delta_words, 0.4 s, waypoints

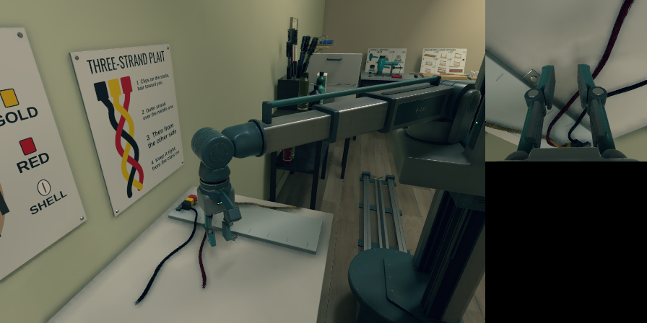R -65 441 513, 0 100 0, -87 0 -49, 26. Base. Camera 1271, -1 43 90, 100 2 0

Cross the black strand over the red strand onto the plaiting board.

R left 105 down 3 near 84 cw 30 open 3 B500500500
